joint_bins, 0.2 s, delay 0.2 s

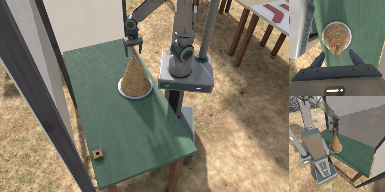R joints 55 -1 -39 137 0 44 -122, 44 -303 305, 1 0 -100, 48 -88 0, 81. Torso joints 583. Base. Camera 1192 -80 1207, -66 -9 -75, -13 99 0

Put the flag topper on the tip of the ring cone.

125 114 136 110 121 158 142 254 128 128 128 128
